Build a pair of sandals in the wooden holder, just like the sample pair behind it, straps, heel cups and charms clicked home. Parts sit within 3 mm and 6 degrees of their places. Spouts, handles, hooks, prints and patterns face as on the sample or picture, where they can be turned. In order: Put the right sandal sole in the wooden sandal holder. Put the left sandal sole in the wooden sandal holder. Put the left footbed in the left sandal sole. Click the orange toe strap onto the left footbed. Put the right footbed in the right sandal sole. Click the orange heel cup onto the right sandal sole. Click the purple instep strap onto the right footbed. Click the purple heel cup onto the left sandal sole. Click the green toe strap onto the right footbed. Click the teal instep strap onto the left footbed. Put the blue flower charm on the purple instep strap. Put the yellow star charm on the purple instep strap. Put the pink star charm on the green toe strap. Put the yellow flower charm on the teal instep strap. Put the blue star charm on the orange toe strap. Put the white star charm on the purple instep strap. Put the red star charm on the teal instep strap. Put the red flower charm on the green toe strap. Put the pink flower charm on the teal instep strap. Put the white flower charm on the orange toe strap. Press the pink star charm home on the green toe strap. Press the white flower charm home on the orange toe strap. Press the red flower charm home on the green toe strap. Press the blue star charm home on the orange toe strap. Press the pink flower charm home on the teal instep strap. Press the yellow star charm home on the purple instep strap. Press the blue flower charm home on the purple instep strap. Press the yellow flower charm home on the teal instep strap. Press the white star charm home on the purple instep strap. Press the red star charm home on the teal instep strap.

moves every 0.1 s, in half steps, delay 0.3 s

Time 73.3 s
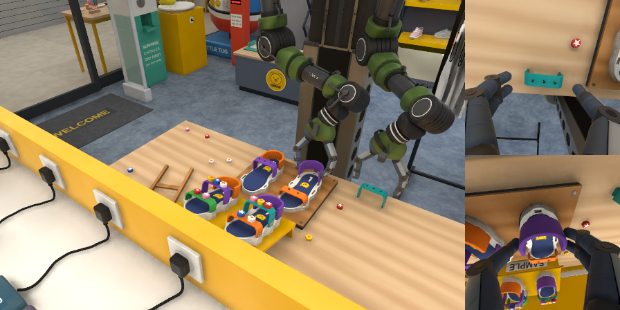C534 R559653450481590460582492443066t500458645i512540646m488541646e537585533 L600652431493599491421500561097t500558645i512444646m488444646e612584510

hold
hold
L499498502
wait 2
R499502504
R499508504501498502500
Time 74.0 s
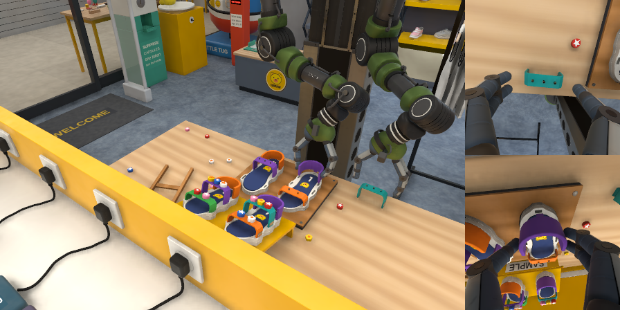C534 R559653450481590460582492443066t500458645i512540646m488541646e537585533 L600652431493599491421500561097t500558645i512444646m488444646e612584511

R499510504
R501510502
R501510502
R501510502
hold
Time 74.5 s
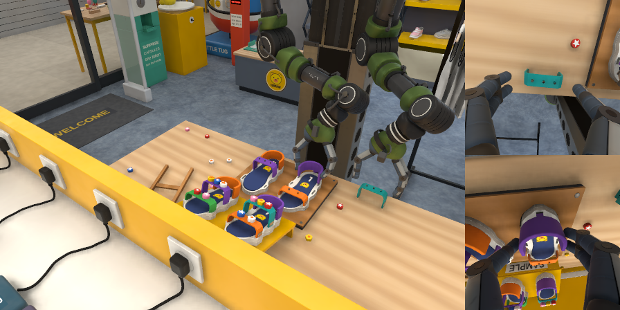C534 R559655451481590460582493444066t500458645i512540646m488541646e537585533 L600652431493599491421500561097t500558645i512444646m488444646e612584511

hold
hold
hold
hold
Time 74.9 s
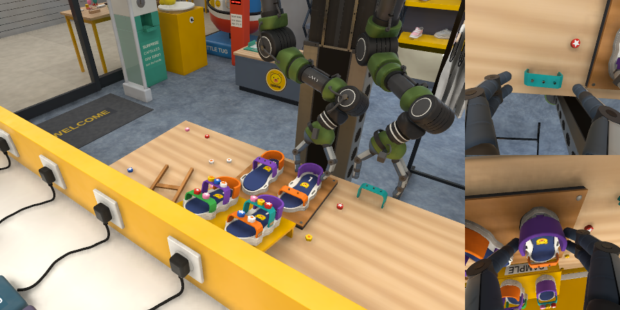C534 R559656450481590460583493444066t500458645i512540646m488541646e538585533 L600652431493599491421500561097t500558645i512444646m488444646e612584511

R499498502
R497500505
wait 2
R499498502
hold
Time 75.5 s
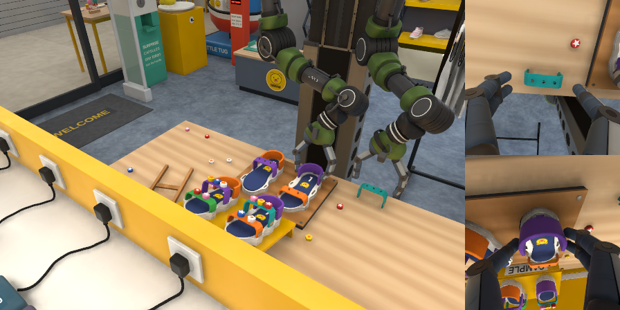C534 R559657451481590460583493444066t500458645i512540646m488541646e538585533 L600652431493599491421500561097t500558645i512444646m488444646e612584511

hold
R499502502t500522496i500483498m500483498
R501506502t500539488i500470494m500469494
R501516502t500550478i500460488m500459488
R501522502i500459488m500458488
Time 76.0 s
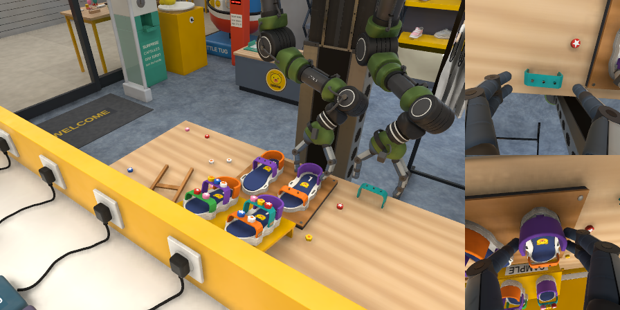C534 R559656451481590460583493444066t500458645i512540646m488541646e537585533 L600652431493599491421500561097t500558645i512444646m488444646e612584511

R501532502t500549478i500458487m500457487
R499538502502500499500t500549479
R499538504
hold
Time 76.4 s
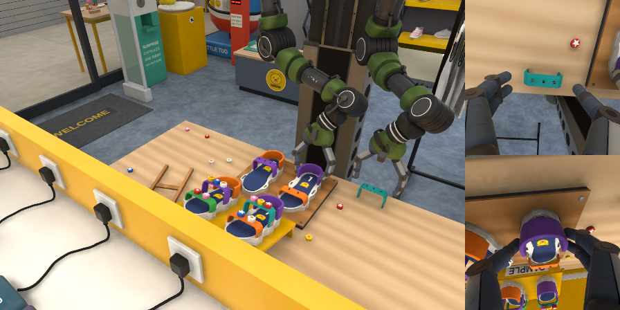C534 R559658451480589459582492444063t500460644i512540646m488541646e538585533 L600651431493599491421500561097t500558645i512444646m488444646e612584511

R499528502
R499520502
R499512502 L499500498
R499506502
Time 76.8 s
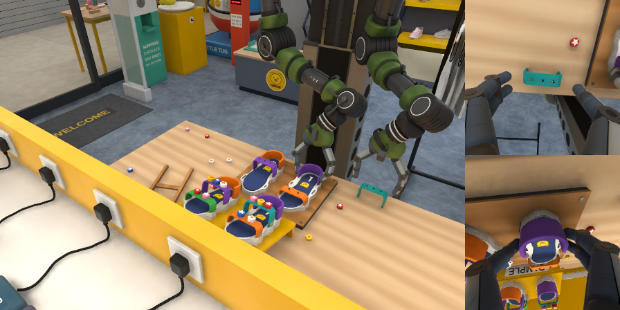C534 R559658451480589458582492444063t500460643i512539646m488541646e538585533 L600651432493599491421500561097t500558645i512444646m488444646e612584511

R499506502
hold
hold
R499506502t500539488i500468493m500467493
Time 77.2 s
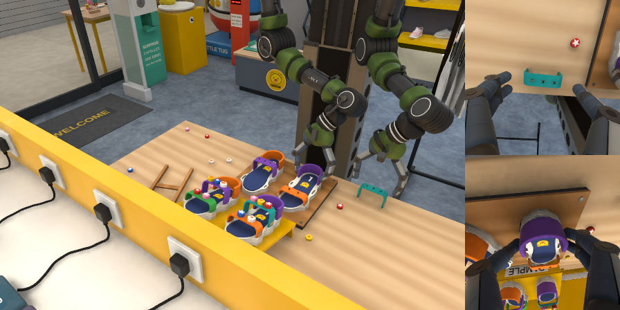C534 R559658451481589460582492444063t500460644i512539646m488541646e538585533 L600652431493599491421500561097t500558645i512444646m488444646e612584511

R501504502t500514498i500489499m500488499
Rt500499500i500501500m500501500
Rt500498500i500502500m500502500
R499502502t500497500i500503500m500503500
R499496502t500497500i500503500m500503500
R499484502t500487501i500512500m500512500
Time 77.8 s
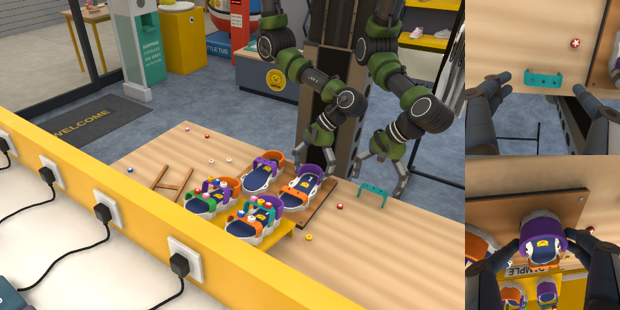C534 R559658451481590460582493444068t500458644i512542646m488543646e538585533 L600652431493599491421500561097t500558645i512444646m488444646e612584511

R498472501t500482501i500517500m500516500
R487458491496496495500t500485501m500513500
R471448479491492490500t500492501i500508500
R445440468487486485500
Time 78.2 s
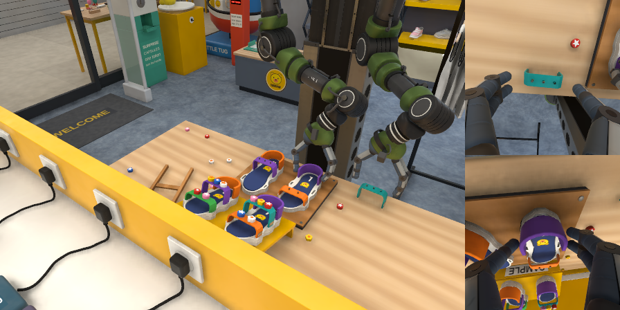C534 R558656451481590460582493444088t500447645i512551646m488553647e537585533 L600652431493599491421500561097t500558645i512444646m488444646e612584511

R421436462485482483500
R392442470486480487500
R368454483489480491500
R354470498495482497500
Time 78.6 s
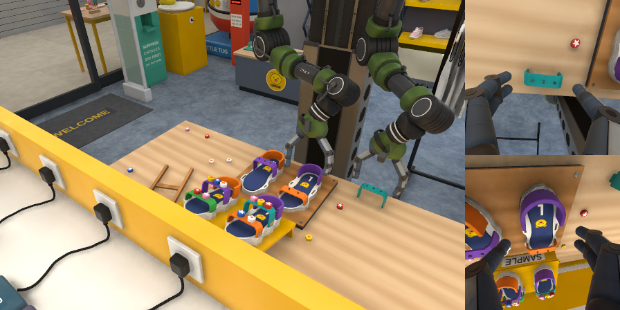C534 R550646445491588454585483451103t500439646i512559646m488559646e532587539 L600652431493599491421500561097t500558645i512444646m488444646e612584511

R349482509501484502500
R349492518504484505500
R348500522506484507500
R349506524508486508500
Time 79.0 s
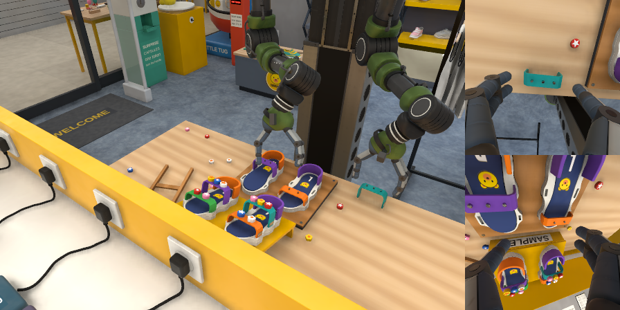C534 R526639443501587450590477462103t500439646i512560646m488559646e526588549 L600652431493599491421500561097t500558645i512444646m488444646e612584511

R347508525509486510500
R349512526512486511500
R349514526512486511500
R349514524512486511500
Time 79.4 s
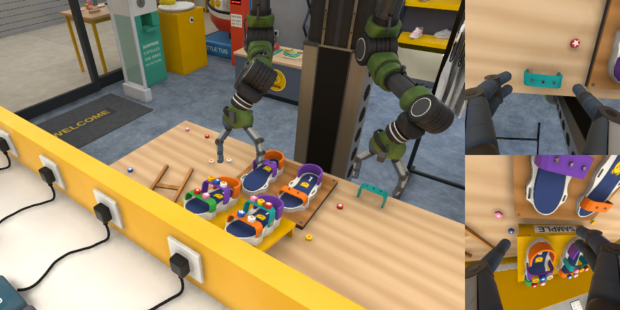C534 R498639447503589455594482471103t500439646i512560646m488559646e526588552 L600652431493599491421500561097t500558645i512444646m488444646e612584511

R348516522511486509500
R348516520511486509500
R347518518513486509500
R349518516513484509500
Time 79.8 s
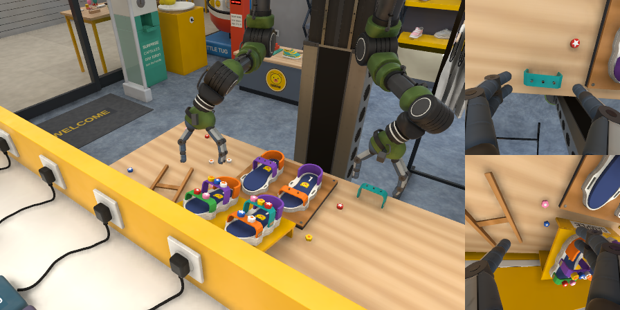C534 R471642451502592461597489479103t500439646i512560646m488559646e524588547 L600652431493599491421500561097t500558645i512444646m488444646e612584511

R348518514512484507500
R349520511512484507500
R349520509512484505500
R357522507510484506500
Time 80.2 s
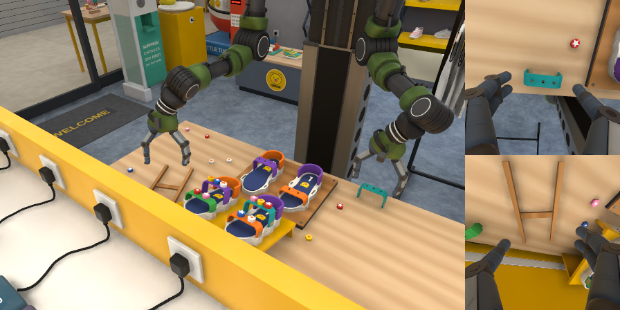C534 R443645454501595469599495488103t500439646i512560646m488559646e514586537 L600652431493599491421500561097t500558645i512444646m488444646e612584511

R366522505510484506500
R388524502510486506500
R411524500507490504500
R442526500505494503500
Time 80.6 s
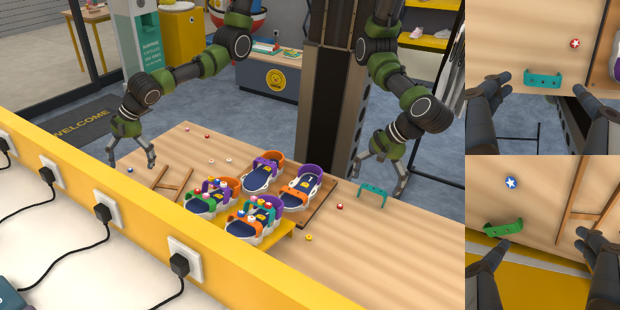C534 R416650456501597475600498498103t500439646i512560646m488559646e497580526 L600652431493599491421500561097t500558645i512444646m488444646e612584511

R469526500
R490518501501498502500
hold
hold
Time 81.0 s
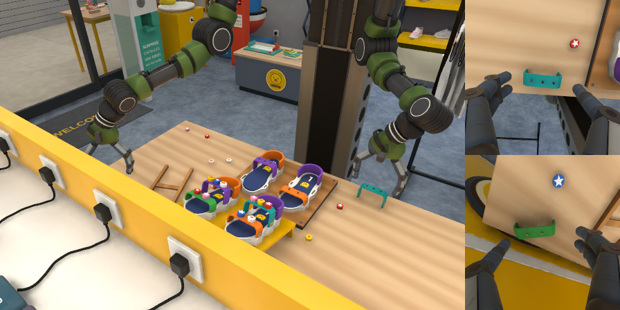C534 R403655456501598479600499503103t500439646i512560646m488559646e485572519 L600652431493599491421500561097t500558645i512444646m488444646e612584511

hold
hold
hold
hold
hold
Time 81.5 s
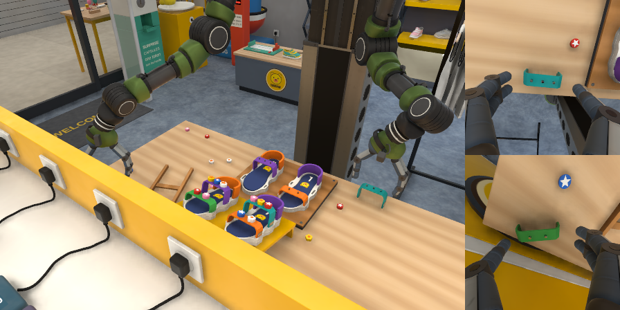C534 R403656456501598479600500504103t500439646i512560646m488559646e484572518 L600652431493599491421500561097t500558645i512444646m488444646e612584511

R504498499
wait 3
R496510501496500499500t500504500i500495500m500495500
R492522502492500500500t500505500i500494500m500494500
R488530501489500499500i500494500
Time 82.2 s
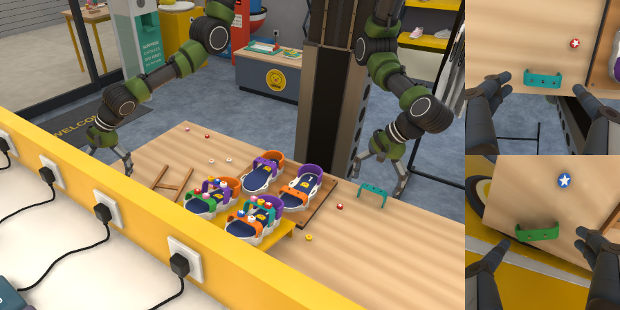C534 R403656455501598479600500504103t500439646i512560646m488559646e484572518 L600652431493599491421500561097t500558645i512444646m488444646e612584511

R490530501490500501500t500505500i500494500m500494500
R494522500t500505500i500494500m500494500
R501516502t500505500i500494500m500494500
Rt500505500i500494500m500494500
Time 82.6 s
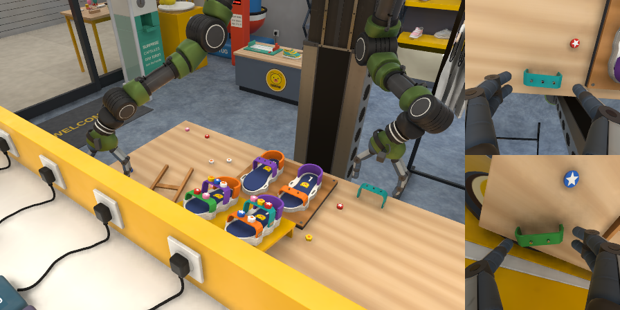C534 R401661455501596474600500504092t500444646i512553646m488553646e481569517 L600652431493599491421500561097t500558645i512444646m488444646e612584511

R502502501t500505500i500494500m500494500
Rt500505500i500494500m500494500
Rt500499500i500499500m500499500
Rt500503500i500497500m500498500
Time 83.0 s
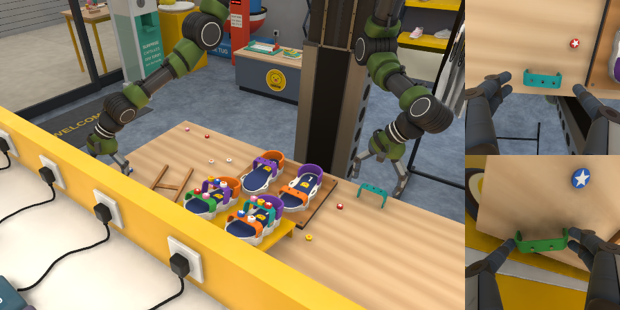C534 R401663455501596473600500504080t500449646i512547646m488546646e479568516 L600652431493599491421500561097t500558645i512444646m488444646e612584511

R502496501t500507500i500494500m500495500
R501490502t500511500i500492500m500493500
R504480501
R516470500500504500500t500511500i500491500m500492500
R537464500500506500500t500510500
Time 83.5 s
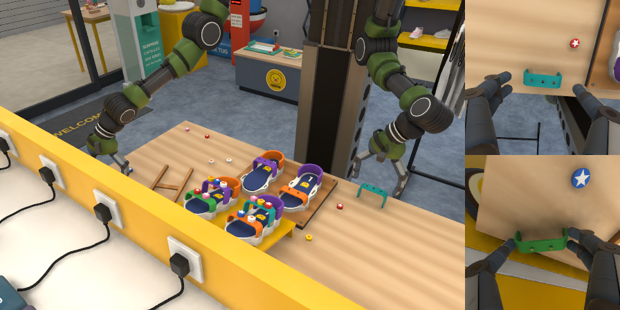C534 R401663455501596473600500504078t500450645i512546646m488545646e479568517 L600652431493599491421500561097t500558645i512444646m488444646e612584511

R568460499500512500500
R597456498500516500500
R623456494502520499500
R639460492502522499500
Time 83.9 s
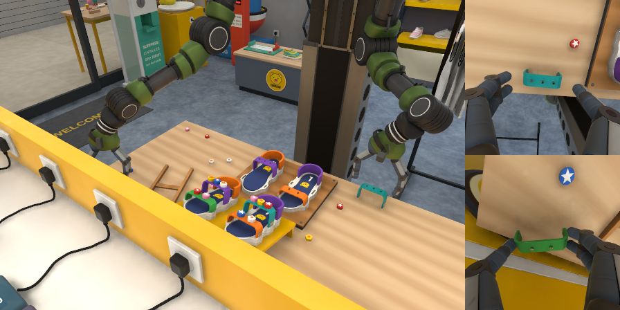C534 R406657455500596473600500500077t500451645i512546646m488545646e488575521 L600652431493599491421500561097t500558645i512444646m488444646e612584511

R647466492502524499500
R652474493499526498500
R652480493499526498500
R654486492499526498500
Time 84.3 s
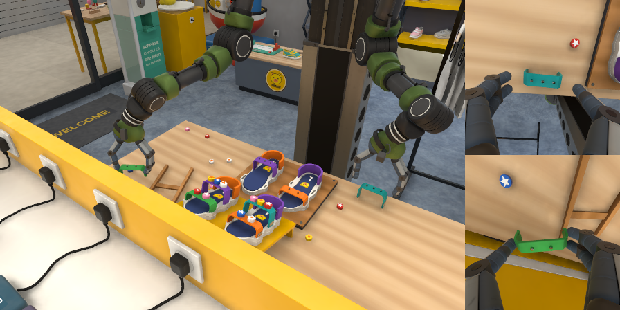C534 R430650454496596474599501487077t500451645i512546646m488545646e507583530 L600652431493599491421500561097t500558645i512444646m488444646e612584511

R654490492502526499500
R656494491502526499500
R656498491500524500500
R656504491499524498500
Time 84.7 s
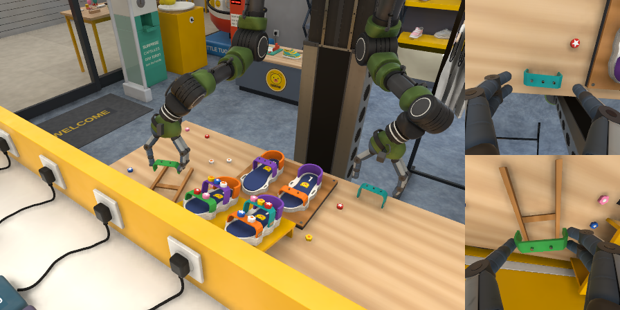C534 R457647452492596475596500471077t500451645i512546646m488545646e519586537 L600652431493599491421500561097t500558645i512444646m488444646e612584511

R654508492499526498500
R652510492499526498500
R643512493499524498500
R633516494499522498500
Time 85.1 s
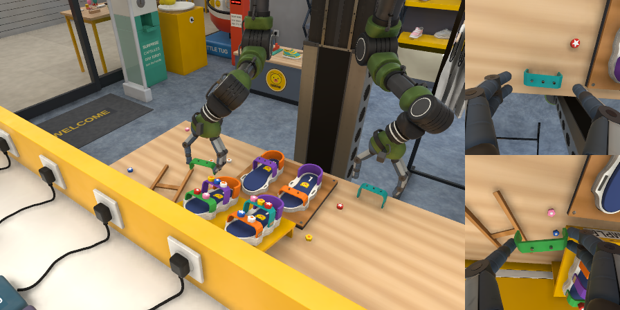C534 R485647451488596476590501456077t500451645i512546646m488545646e524587541 L600652431493599491421500561097t500558645i512444646m488444646e612584511

R612518493498518501500
R590522495500514500500
R560526498499508498500
R531526500499504498500
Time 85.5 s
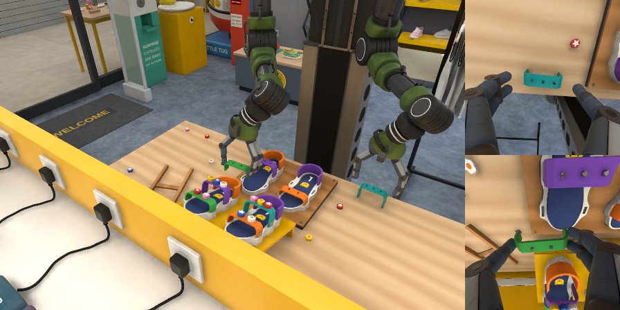C534 R509650449484596477582501443077t500451645i512546646m488545646e527587538 L600652431493599491421500561097t500558645i512444646m488444646e612584511

R511518501
hold
hold
R501500502
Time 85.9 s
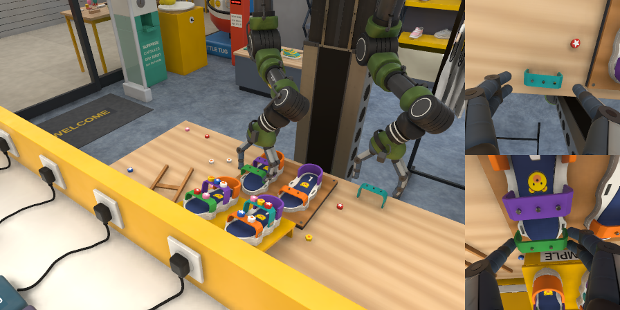C534 R516654449483596478580501440077t500451645i512546646m488545646e528586535 L600652431493599491421500561097t500558645i512444646m488444646e612584511

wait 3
R501502502 L499520502t500493500i500506500m500506500
R502506499 L499538502
R502510499 L497544503500502500500i500506500m500506500
R502510499 L498536501t500493500i500506500m500506500
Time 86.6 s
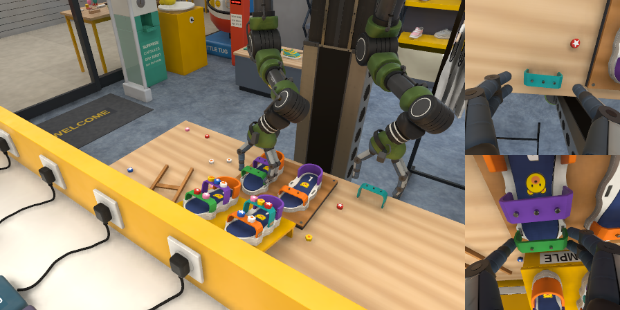C534 R516654449483596478580500440077t500451645i512546646m488545646e528586535 L600652431493599491421500561097t500558645i512444646m488444646e612584510

R501510502 L499522502t500494500i500506500m500506500
R501508502 Lt500494500i500506500m500506500
Lt500494500i500506500m500506500
Lt500494500i500506500m500506500
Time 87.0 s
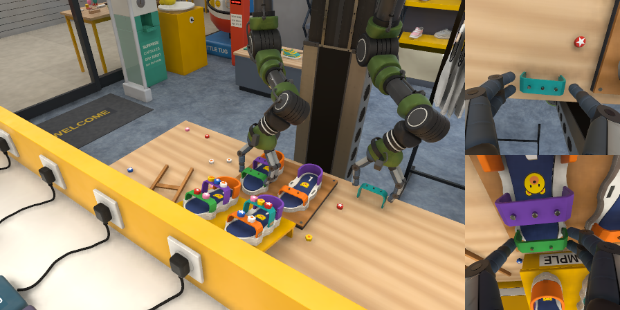C534 R517656448483596478580500440077t500451645i512546646m488545646e528586534 L599659431493599491421500562081t500549645i512451646m488451646e613584509

Lt500498500i500501500m500501500
Lt500495500i500503500m500503500
Lt500491500i500506500m500506500
Lt500490500i500508500m500508500
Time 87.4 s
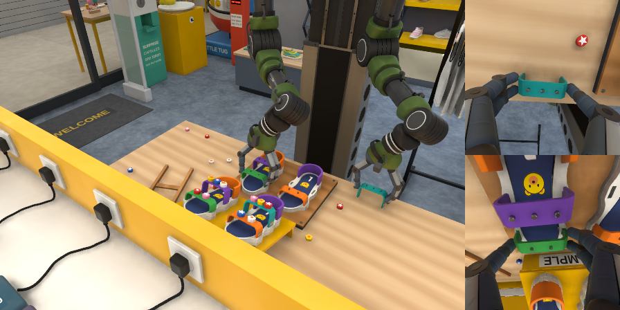C534 R517657448483596478580500440077t500450645i512545646m488545646e528586534 L599660431493599491421500562073t500545645i512455646m488455646e613585509

hold
Lt500490500i500509500m500509500
hold
R499500502 Li500508500
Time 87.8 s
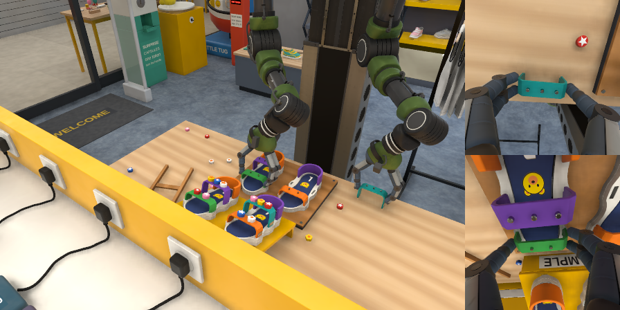C534 R517657448483596478580500440077t500450645i512545646m488545646e528586534 L599660431493599491421500562072t500544645i512455646m488455646e613584509

R499500504
hold
hold
R499502502t500516499i500488499m500489499
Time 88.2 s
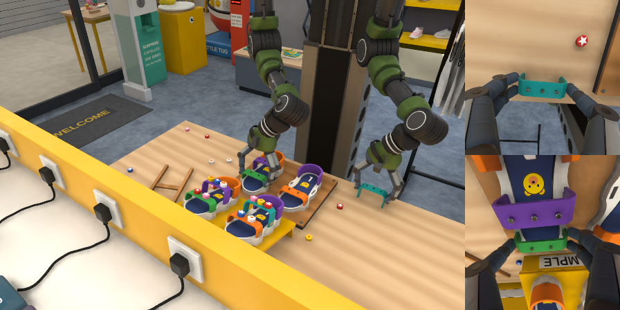C534 R517657448483596478580500440077t500450645i512545646m488545646e528586534 L599660431493599491421500562071t500544645i512456646m488456646e613584509

R499506502t500532495i500475497m500476497
R501514502t500549485i500462491m500462491
R501524502t500553482i500457489m500458489
R501532502500500500500t500553481i500456488m500457488
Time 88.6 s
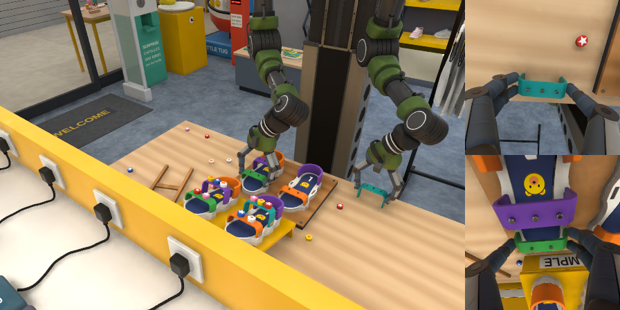C534 R516658448483596478580500440077t500451645i512546646m488545646e528586534 L599660431493599491421500562071t500544645i512456646m488456646e613584509

R501538504i500456489m500457489
R501538504 L499500498
hold
R499530504
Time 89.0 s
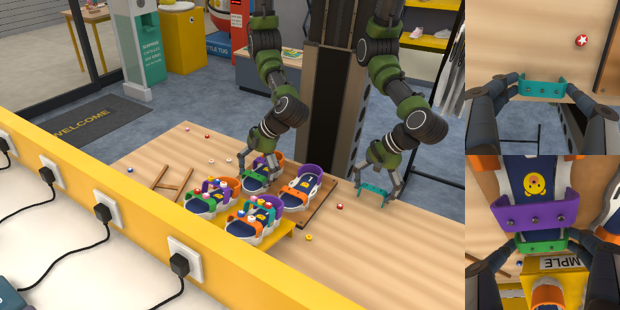C534 R516658448482596477580500440075t500452644i512545646m488544646e528586533 L600660432492599491421500562071t500544645i512456646m488456646e613584509

R499520504
R499512504
R499504504
R499502504
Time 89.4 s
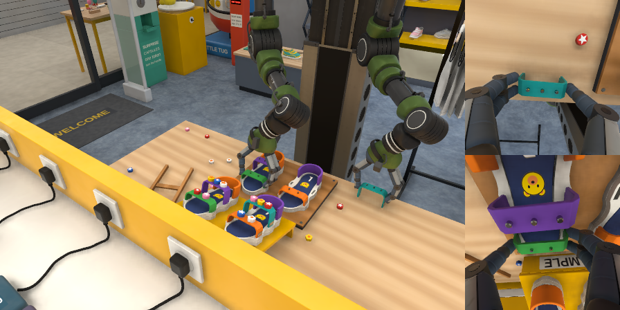C534 R517659448482596476580500440075t500452644i512544646m488543646e528586534 L600660432492599491421500562071t500544645i512456647m488456646e613584509

hold
hold
hold
Rt500529495i500477497m500478497
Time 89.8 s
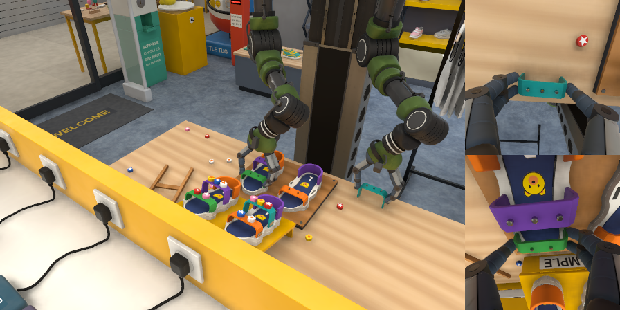C534 R516658448483596477580500440075t500452644i512544646m488543646e528586534 L600660431493599491421500562071t500544645i512456647m488456646e613585509

R501502504t500499500i500499500m500499500 L501498502
Rt500498500i500501500m500501500 L501490502
Rt500498500i500502500m500502500 L498478501
R499498504t500497500i500503500m500503500 L486464496502500499500
R499494504t500494500i500507500m500508500 L470454490504500501500
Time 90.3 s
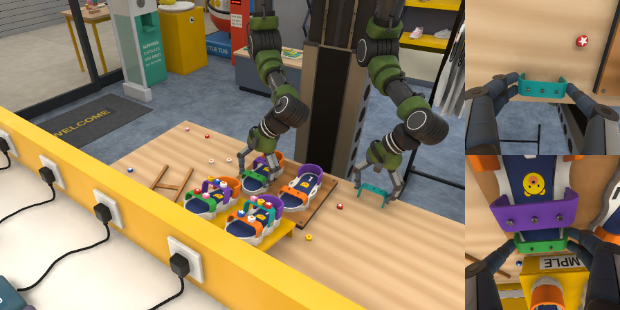C534 R517658448483596477580500440079t500450644i512546646m488545646e528586534 L600659431493599491421500562071t500544645i512456647m488456646e613585509

R499484502t500491501i500511500m500512500 L448446486
R498472501t500495502i500508501m500509501 L428442487502500501500
R491458498502492501500i500504500m500504500 L403442494
R482446497506482500500t500501501 L385448505501498502500
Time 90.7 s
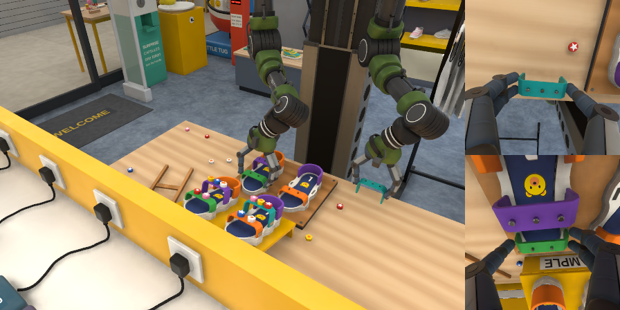C534 R516657449483596478580500440091t500444644i512552646m488552646e528586534 L595652429493599493421499562071t500544645i512456647m488456646e615585508

R465446493513464501500i500499500m500499500 L372462519498498501500
R447452490519446501500t500501500 L369482535
R428468487525426499500 L378504547496498501500
R415482485528412496500 L394520553
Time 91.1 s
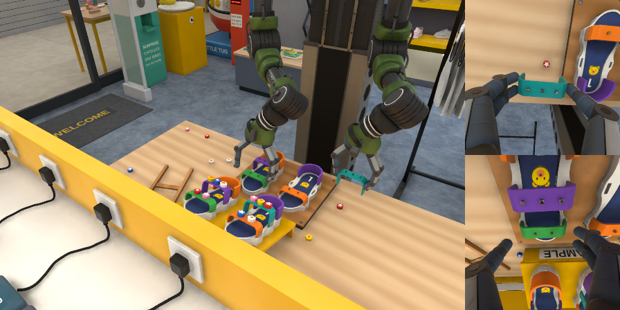C534 R513649448485597480586502449097t500442645i512556646m488556646e527586535 L576643429493600493421499561071t500544645i512456647m488456646e621585504

R408502484527404494500 L418532548
R410514484524402491500 L439536540
R420528483520408490500 L464536527
R432538482515416487500 L483532515
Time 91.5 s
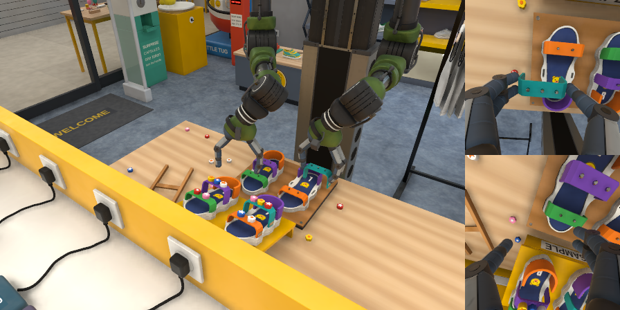C534 R500645445496600491600504498096t500443645i512556646m488556646e525586535 L556645437494599491420500560071t500544645i512456647m488456646e626586500

R452546476511428488500
R468550476507440490500 L501510502
R486546479504460493500
R495540489503478495500
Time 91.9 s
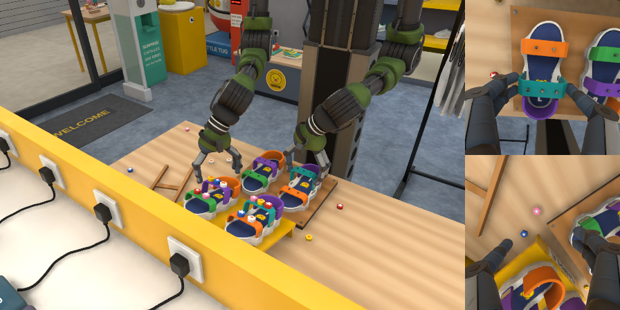C534 R487652441505600503587494550096t500443645i512556646m488556646e521586531 L551651440493599491420500560071t500544645i512456647m488456646e626586498

R499524498
R501512502
hold
hold
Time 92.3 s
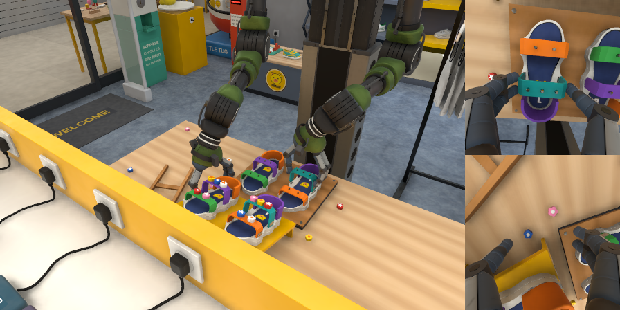C534 R485659438508599508576489565096t500443645i512556646m488556646e518584527 L551651440493599491420499560071t500544645i512456647m488456646e626586498

L501498502
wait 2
Re501512504 L501498502e500512500
R501496502e502522506 Le500522500
Re502534506 L501498502e502530501
